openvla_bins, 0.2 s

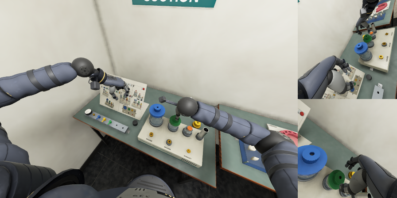R 172 88 579, 0 68 73, 43 -66 62, 53, tips 15 13 125, 24 81 125, 6 81 125, -10 40 66, -21 39 59. L -155 -14 550, 0 69 73, -88 35 -33, 34, tips 15 -22 125, 24 -71 125, 7 -71 126, -10 -41 65, -21 -39 60. Base. Camera 1472, 0 -68 -73

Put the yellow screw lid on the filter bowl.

149 130 137 128 105 103 143 128 128 128 128 128 128 128 128 128 128 128 128 128 128 128 128 128 128 128 128 128 89 128 128 128 128 128 128 128 128 128 128 128 128 128 128 128 128 128 128
